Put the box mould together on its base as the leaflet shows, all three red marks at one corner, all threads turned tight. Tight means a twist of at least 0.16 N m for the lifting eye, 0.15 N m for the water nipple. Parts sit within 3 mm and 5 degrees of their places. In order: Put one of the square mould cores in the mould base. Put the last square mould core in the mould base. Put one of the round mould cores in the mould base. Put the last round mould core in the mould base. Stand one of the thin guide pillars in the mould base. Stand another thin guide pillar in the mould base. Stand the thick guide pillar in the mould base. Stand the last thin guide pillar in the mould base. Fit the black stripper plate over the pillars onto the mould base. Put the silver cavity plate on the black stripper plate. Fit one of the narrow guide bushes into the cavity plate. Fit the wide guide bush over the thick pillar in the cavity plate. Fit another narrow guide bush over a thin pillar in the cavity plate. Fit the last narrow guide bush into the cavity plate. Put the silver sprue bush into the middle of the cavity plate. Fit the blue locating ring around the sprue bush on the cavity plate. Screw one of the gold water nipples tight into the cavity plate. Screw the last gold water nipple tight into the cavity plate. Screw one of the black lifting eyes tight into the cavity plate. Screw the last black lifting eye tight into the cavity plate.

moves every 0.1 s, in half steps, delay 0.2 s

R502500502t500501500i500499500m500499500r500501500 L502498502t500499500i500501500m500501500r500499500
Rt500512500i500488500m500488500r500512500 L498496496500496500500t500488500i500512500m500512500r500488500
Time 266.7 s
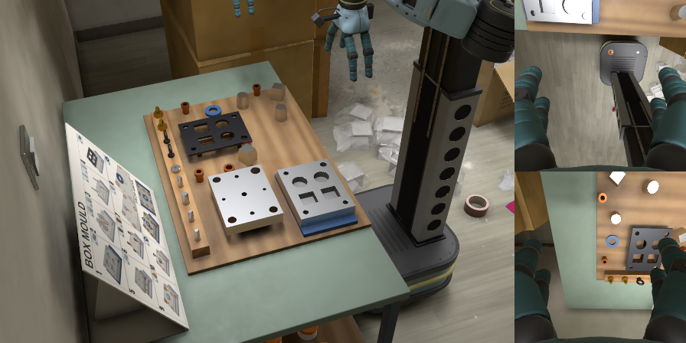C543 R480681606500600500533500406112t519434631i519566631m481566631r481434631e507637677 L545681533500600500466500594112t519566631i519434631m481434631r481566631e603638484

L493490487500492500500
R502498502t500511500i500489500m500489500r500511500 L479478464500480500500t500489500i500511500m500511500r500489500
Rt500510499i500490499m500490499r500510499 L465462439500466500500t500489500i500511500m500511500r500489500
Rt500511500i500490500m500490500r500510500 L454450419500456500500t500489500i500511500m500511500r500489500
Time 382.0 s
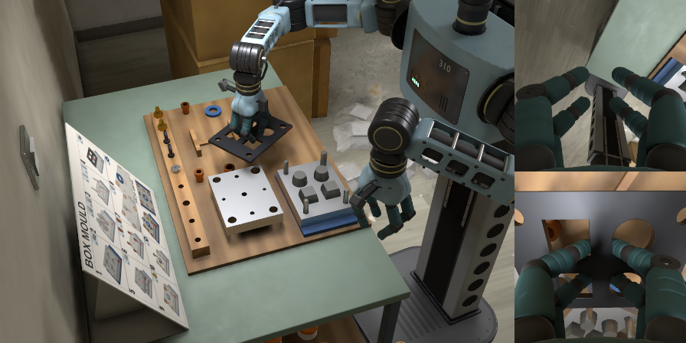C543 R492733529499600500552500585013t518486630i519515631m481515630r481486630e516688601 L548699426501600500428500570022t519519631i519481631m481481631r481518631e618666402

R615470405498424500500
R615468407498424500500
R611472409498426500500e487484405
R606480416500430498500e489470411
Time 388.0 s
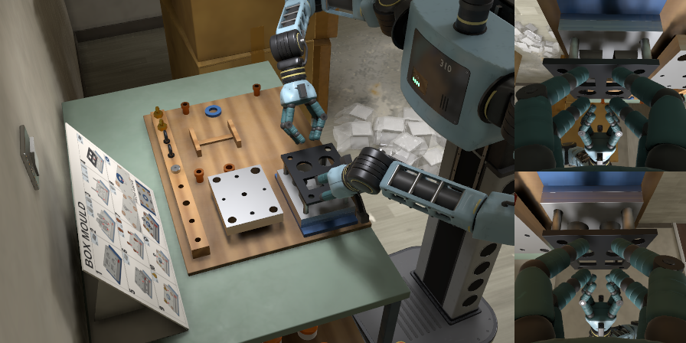C543 R522727520519577439595500530021t518481631i519519631m481519631r481481631e532687627 L535727477481577561404500470022t519519631i519481631m481481631r481518631e610679403

hold
R502500498 L502500498
hold
hold
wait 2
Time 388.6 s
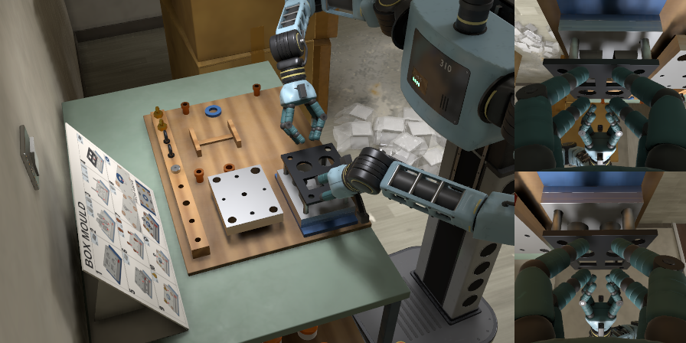C543 R522727519519577439595500530021t518481631i519519631m481519631r481481631e532687627 L535727477481577561404500470022t519519631i519481631m481481631r481518631e610679402

R502512500 L502512500
R502526500500498500500 L500524502
R502532498 L500530504500500502500
R504528496 L500528506
R505518492 L499518510
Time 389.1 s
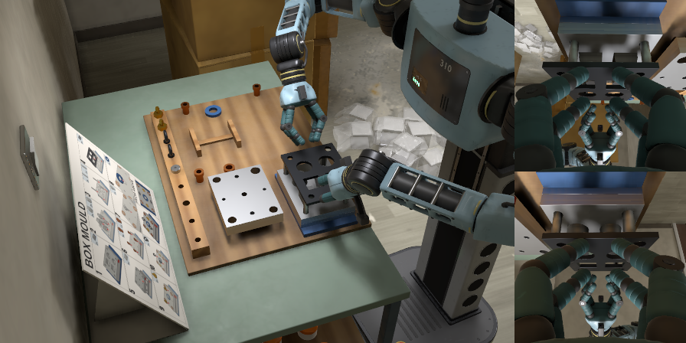C543 R522729519520577439595500531021t518481631i519519631m481519631r481481631e532688627 L535729477481577561404500470022t519519631i519481631m481481631r481518631e610680403

R507508489 L499510512
R507502487 L497502514
R509500483t500499500 L497502518
hold
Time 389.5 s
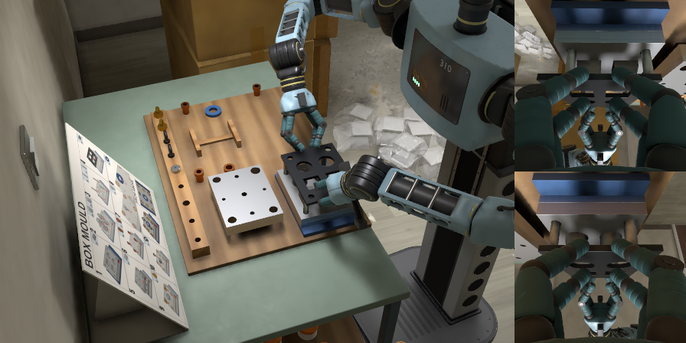C543 R522732519520577439595500531021t519482631i519518631m481519631r481481631e531689626 L535732478481577561405500470021t519519631i519481631m481481631r481518631e609680403

R507500483 L497500518
hold
Rt499499501 Lt499501501
Ri500502502
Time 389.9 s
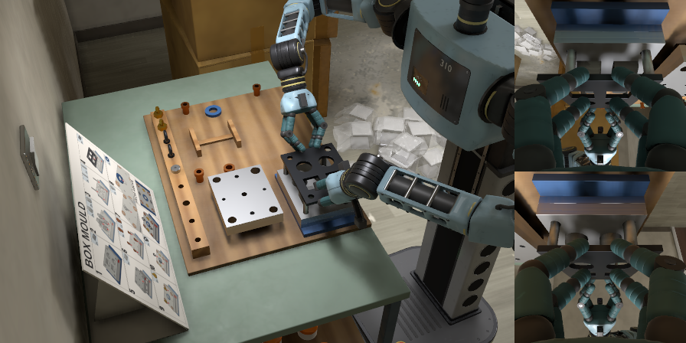C543 R522732518519578440595500531020t519481631i519518630m481519631r481481631e531689625 L535732478481578560404500471021t519519631i519481630m481481631r481518631e608680403

Lt498501501
R509496485 L497496516
R507488483t498498501 L495490516
R503484482 L491484515
R496482480 L485482513i500499502
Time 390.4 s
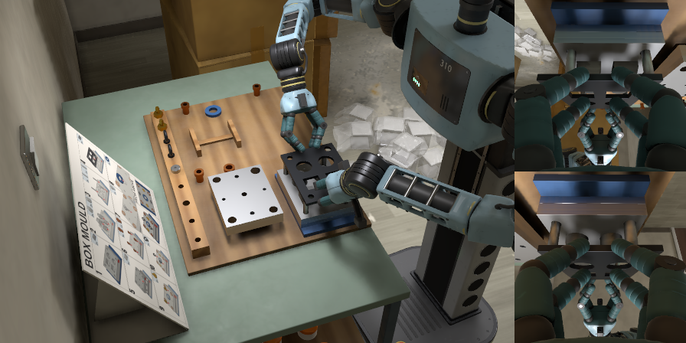C543 R522732518519578441595500531020t519482631i519518631m481519631r481481631e531689625 L535732478481578560404500470021t519519631i519481630m481481631r481518631e608680403

R496486478 L485484513
R500490480i500503502 Lt497501501
Rt498498500
Ri500504502
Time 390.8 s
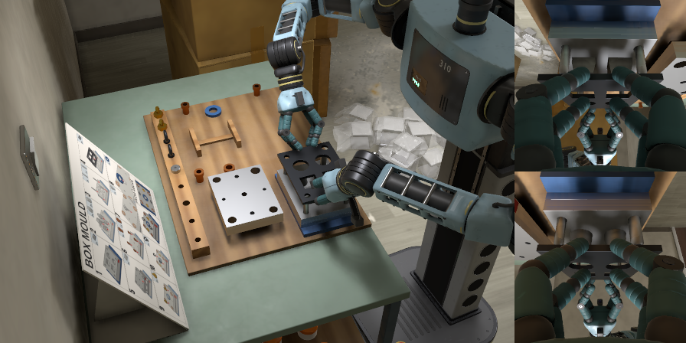C543 R520730518519578441595500531020t519481631i519518631m481519631r481481631e530689624 L533730477481578559404500470021t519519631i519482631m481481631r481518631e607680403

Rt497498500 Lt497500500i500497502
hold
Ri500505502 L500498520
R511500485 L500502520i500497501
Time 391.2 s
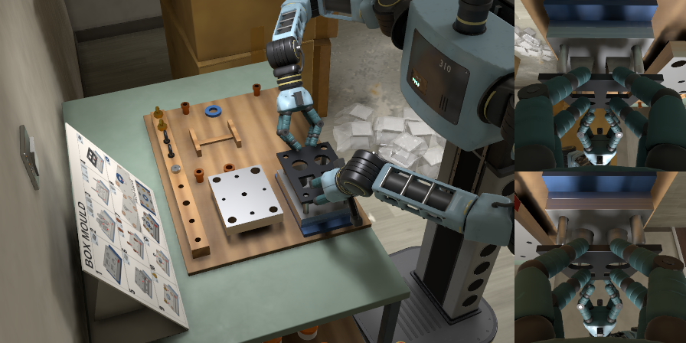C543 R520730518519578441595500531020t519481631i519518631m481519631r481481631e530689624 L532730477481578559405500470021t519519631i519482631m481481631r481518631e607679403

R511506485t497499501 L500508520i500497501
R511514485 L500516520i500496501
R511520485 L502522520
R511524483t497498502i500506503 L500526520
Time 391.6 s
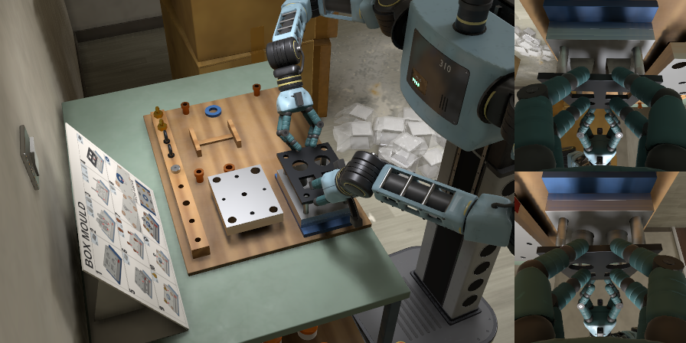C543 R520732518519578441595500531020t519481631i519518631m481519631r481481631e530689624 L532731477481578559405500470021t519519631i519481631m481481631r481518631e607680403

R511526483 L499526518
R511526483i500505502 L499526518
R511526483494500500500 L500526520
R511526485t498497501 L500526520
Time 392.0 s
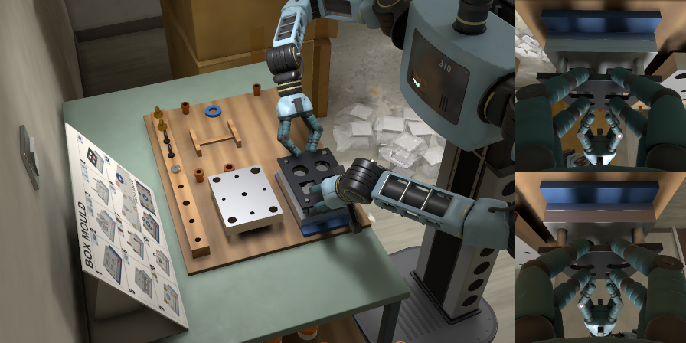C543 R520736518519578441595500531020t518482631i519519632m481519631r481481631e530691624 L532736477481578559405500470021t519518631i519481631m481481631r481518631e607682403

R511526485t498496501i500506501 L500524520
R511520487494500498500 L501520518t497502501i500498501
R509514489 L501514514t497502501
R509508491 L503508512
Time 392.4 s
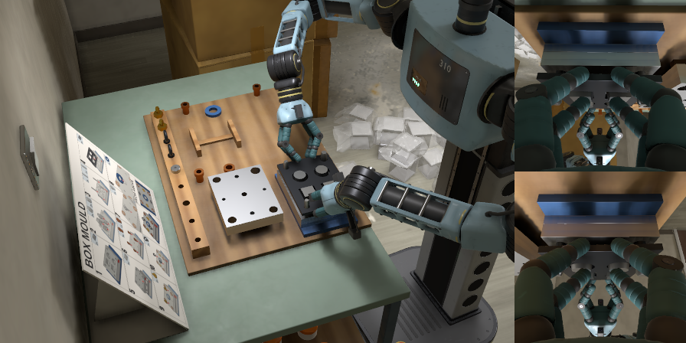C543 R520741518518578441595500530020t519482631i519518631m481519631r481481631e530692624 L532741477481578560405500470021t519518631i519481631m481481631r481518631e606684404

R509504491 L503504512
Rt498496500
Lt497502500
Li500496501
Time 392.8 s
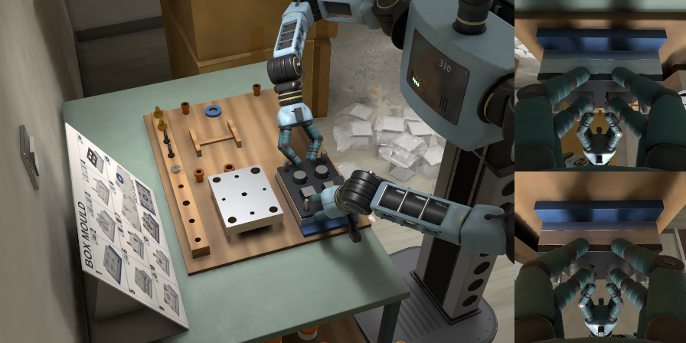C543 R520742518519578440595500530021t519481631i519519631m481519631r481481631e531692624 L533742477481578560405500470021t518519631i519482631m481481631r481518631e607684404

R505498492
Rt498497501 L501498510t498501500
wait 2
R506498494t498495501i500509501m500502500r500498500 L501498508t498503501i500493501m500498500r500503500
R506498496t498494501 L502498506
R504498498i500509501 L502498504t498504501
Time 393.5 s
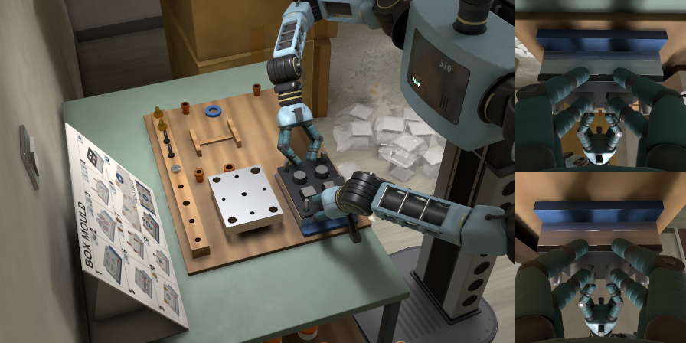C543 R520742518519578440595500530023t518481631i519520631m481519631r481481631e531692624 L533742477481577560405500470022t518520631i519481631m481481631r481519631e607684404

R502498500 L504498502i500494500
R500498504t499495501i500503501 L504498498
Ri500500501 Li500499500
R500498504i500495499 L502496498t500502500i500503500
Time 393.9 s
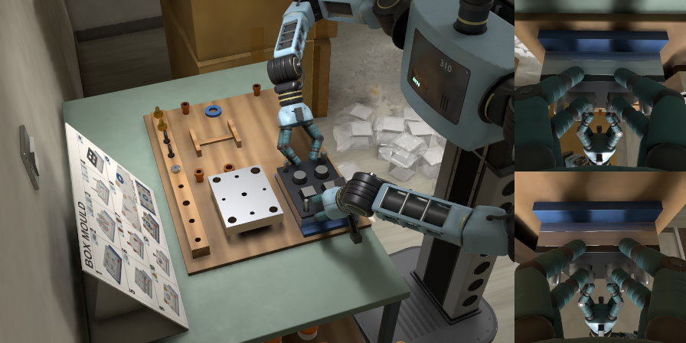C543 R520742518519577439595500530034t517477631i519527632m481521631r481479631e531692625 L533742477481577561405500470031t517522631i519475632m481479631r481521631e607685404

Rt500499501i500494499 L502498498t500501500i500505500
Rt501501500
R502498502t501504499i500497499 Lt501498500
Rt501504499 Lt502498500
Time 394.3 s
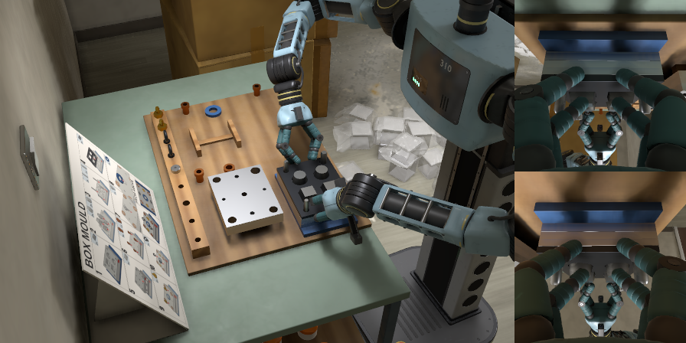C543 R520742519519577439595500530032t517475632i519523632m481521631r481479631e532692625 L533742476481577561405500470029t517523631i519478632m481479631r481521631e608685403

hold
hold
R502490500 L502488502
R502478500 L502476502
R502456500 L500454500e500478498
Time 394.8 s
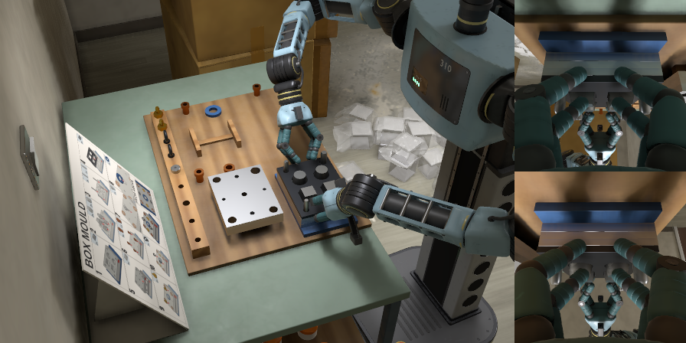C543 R520742519519577439595500530027t518478631i519521631m481521631r481479631e532692625 L533742476481577561404500470026t519521631i519479631m481479631r481521631e608685403

R498440500e494478500 L498438500
R488434499 L486432497
R474440496t500495500i500506500m500506500r500494500 L469438494t500505500i500495500m500495500r500505500
R451456492t500486500i500515500m500515500r500485500 L443454490t500515500i500485500m500485500r500515500
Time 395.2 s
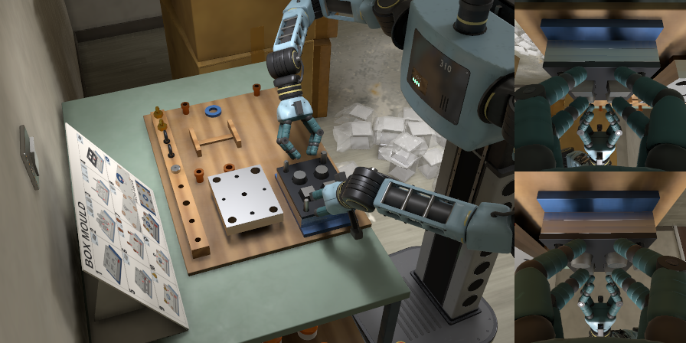C543 R520735519519577439595500530027t518478631i519521631m481521631r481479631e531689625 L533735476480577561405499470026t519521631i519479631m481479631r481521631e608681403

R427472486502500500500 L419472488498500500500
R404492481 L394490484
R386506479502500502500 L378504479496498498500
R376516478502500502500 L370514478
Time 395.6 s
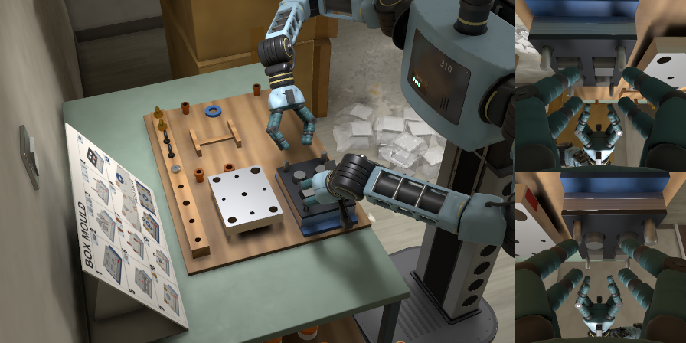C543 R511728517520577439595500530050t518466631i519533631m481533631r481468631e527689621 L523728475481577561404500471051t519534632i519467632m481467631r481533631e599680406

R374522478 L372520480496498500500
R384528479502500502500m500501500r500499500 L388528483
R400532482 L409536485496496502500
R425530488502502504500 L437536489
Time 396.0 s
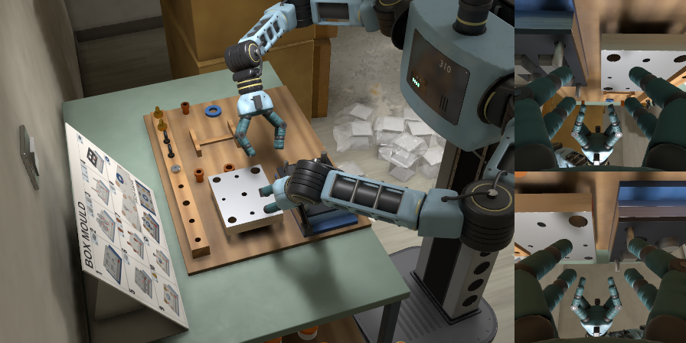C543 R491731513520578441595499531055t518465631i519536631m481535631r481465631e520692610 L502730471482578560404501471056t519536631i519464631m481464631r481536631e583682415

R447524490502502504500 L459530493
R471516494
R488508497 L494510498
L500502498
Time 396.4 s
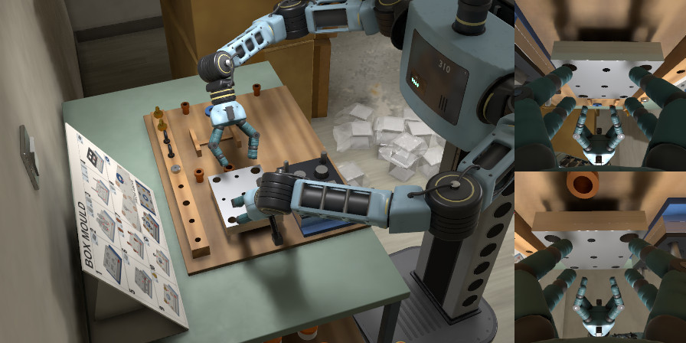C543 R478736511520578441595499531055t518465631i519536631m481536631r481464631e517694602 L491736469482579559405501470056t519536631i519464631m481464631r481536631e577685422

hold
hold
R502512502 L502512502500502500500
R502524502 L502524502
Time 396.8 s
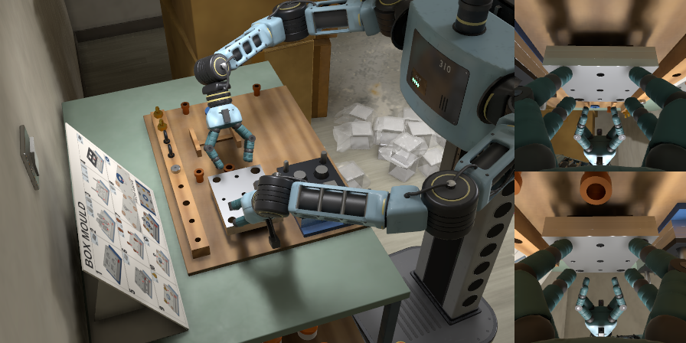C543 R477737511519579441595500531055t518465631i519536631m481536631r481464631e517694601 L491736469481579559405500469056t519536631i519464631m481464631r481536631e577685422

R502534502 L500534504
R504534500 L500536504
R504526494 L501526508
R505514490 L501516510
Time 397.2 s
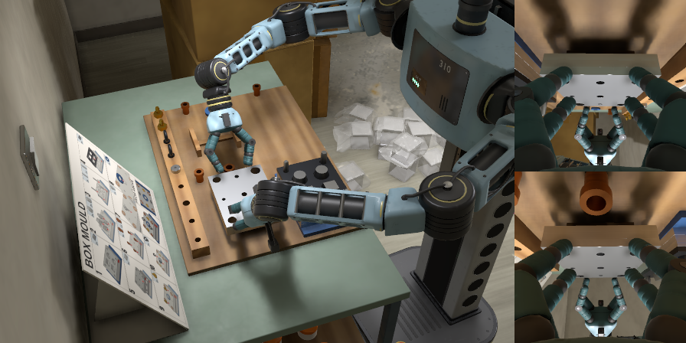C543 R477741511519579441595500531055t518465631i519536631m481536631r481464631e518696601 L490741469482579559405500470056t519536631i519464631m481464631r481536631e576687423

R507506487 L499506512
R509502487 L499502516
R509500483500498500500t500499500 L498500520
R510500479 L496500524t499500500
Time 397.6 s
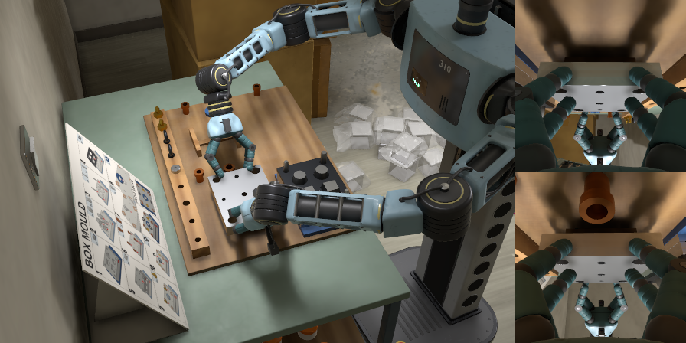C543 R477743510518579442595500530055t519464631i519536631m481536631r481464631e517696601 L490743470481579558405500470056t519536631i519464631m481464631r481536631e575688424

hold
Ri500500501 Lt499500500
R511500481 L498500524
Lt498500500
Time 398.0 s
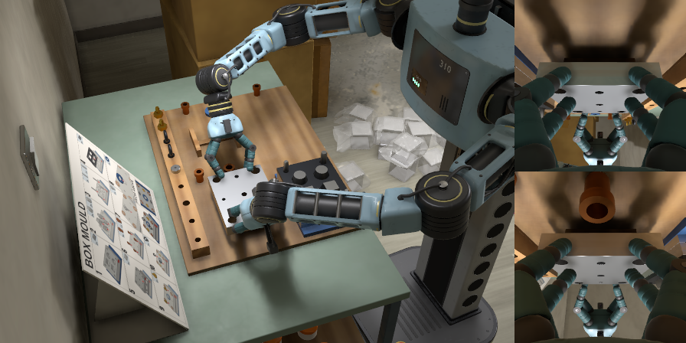C543 R477743510518580443595500531055t519464631i519536630m481536631r481464631e517696600 L490743470482580557405500470056t519536631i519463631m481464631r481536631e575688424

hold
Rt498499501i500500502
R511494481 L498492524i500501501
R510480479 L498480524
R510466479 L498464526t498501501
R512448479i500501501 L498448526i500502501
R514438479 L500438526
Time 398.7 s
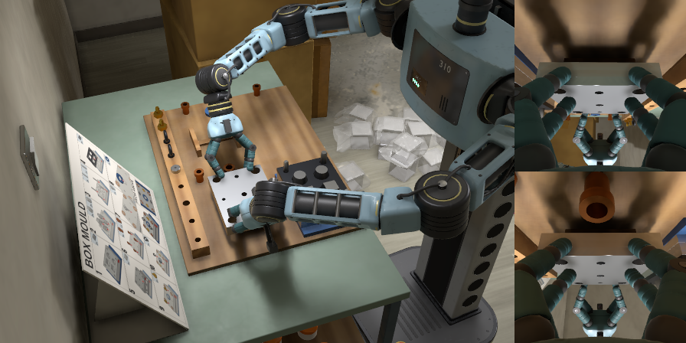C543 R477742510519581444595500531055t519464631i519536631m481536631r481464631e517696600 L490742470482580557405500470056t519536631i519463631m481464631r481536631e575687424

R516436479t497499500 L502436526t497500500
R518438479 L504438526e496472502
R525442480 L510442527e500476498
R537446483i500502501 L522448528e511476487
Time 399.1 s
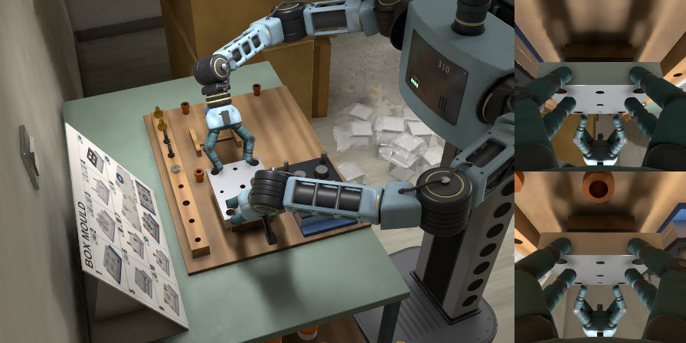C543 R477734510519581444595500531055t519464631i519535631m481536631r481464631e516692600 L490734470482581556405500470056t519536631i519464631m481464631r481536631e575682423

R555452486t497499500e506486520 L541452531e520484476
R573460488 L561460535
R590466491i500503500 L575466536
R600472494t497500500 L587472537
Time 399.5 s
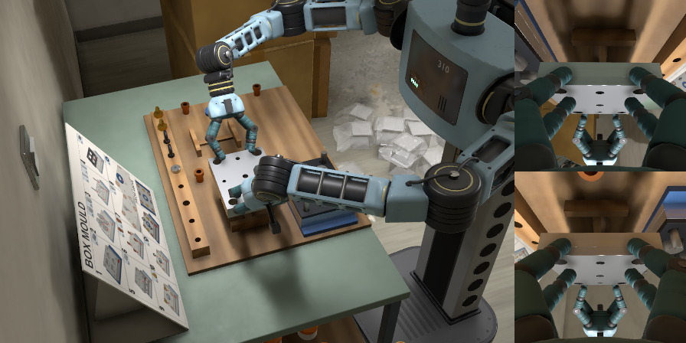C543 R481727511518581444595500531055t519464631i519535631m481536631r481464631e517690604 L494727471482581556405500470056t519537631i519464631m481464631r481536631e579678419

R606476496 L593476539506502502500t497499500
R608478498 L595476539
R610478497i500503501 L595476539i500501501
R608480498t497499500i500503501 L593478537
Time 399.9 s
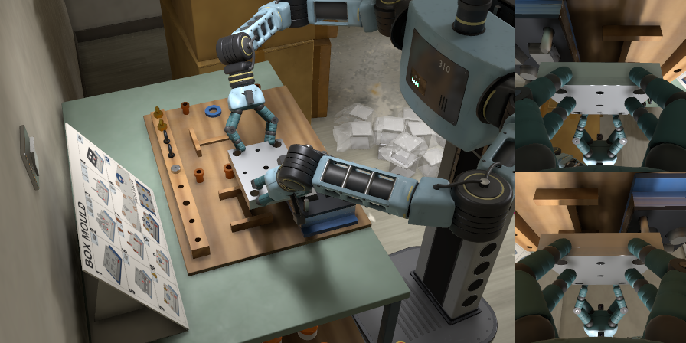C543 R495723513518581444595500531055t519464631i519536631m481536631r481464631e521688613 L507724473482581556405499470056t519536631i519464631m481464631r481536631e590676411

R606482498494500496500 L591480537
R598490496 L585490536
R586504493t497499501 L573504532i500501500
R567514491t497499501 L554514530
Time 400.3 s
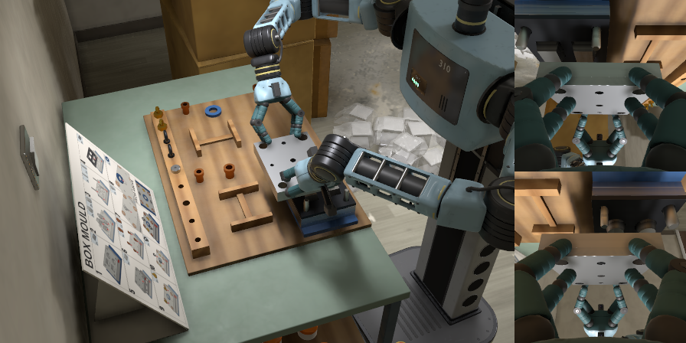C543 R510721516517581444595501530055t519464631i519536631m481536631r481464631e525687619 L522721476482581556405499470056t519536631i519464631m481464631r481536631e600675406

R549522488 L536520527
R533518485 L520518525
Li500502501
hold
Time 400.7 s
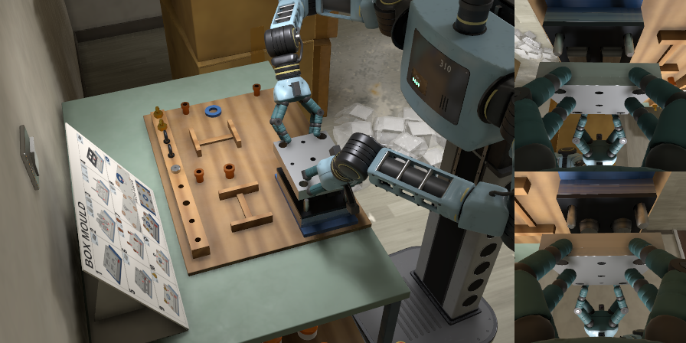C543 R519724517517581444596500530055t518465631i519536631m481536631r481464631e528687622 L531724477482581556405500470056t519536631i519463631m481464631r481536631e605676404

Rt497498500
R513496483i500503501
L500496522
hold
R511502483 L500500522t497500501
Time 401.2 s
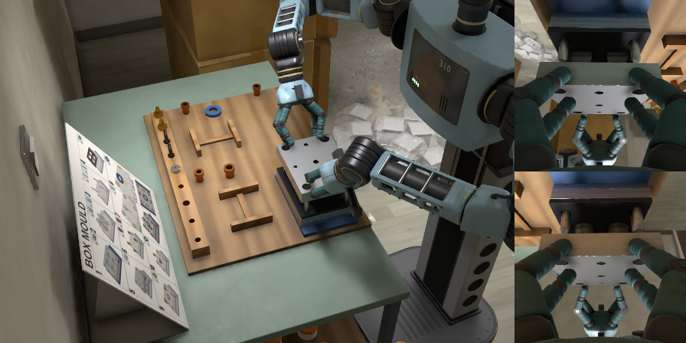C543 R519725517518581444595500530055t518464631i519536631m481536631r481464631e528687622 L532725477482581556405500470056t519536631i519464631m481464631r481536631e606677404

R513508483 L500506522
R513514483t497498501 L500514522506502502500
R513518483 L500518522i500502500
R511522483i500504501 L500522522
R511524483 L500524522e488508503
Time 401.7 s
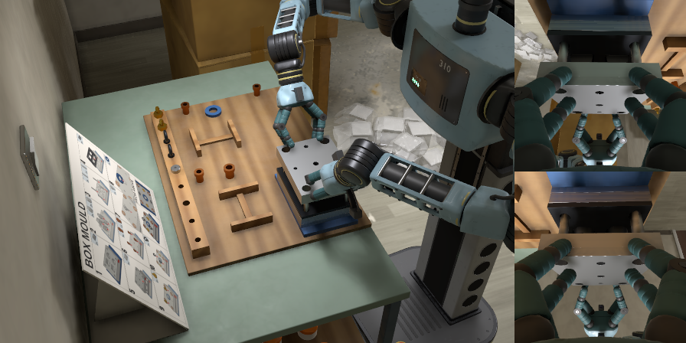C543 R520727517518581444596499530055t519464631i519535631m481536631r481464631e528688623 L532727477483581556405500470056t519536631i519464631m481464631r481536631e605677404

R511524483 L500524520e490508503
R513524483 L500524520t497499500e486508505
R513524481 L500524520
R511522481i500505501 L500524520
